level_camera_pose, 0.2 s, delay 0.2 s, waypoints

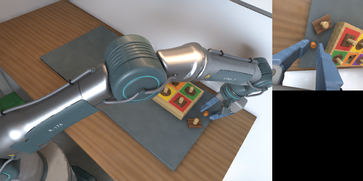R 320 617 424, -20 96 17, -73 -26 63, 26. Base. Camera 659, 7 78 63, 100 -9 0
R580654356480596517427474563026 B500500500

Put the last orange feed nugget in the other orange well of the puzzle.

R580657356480597517427474564026
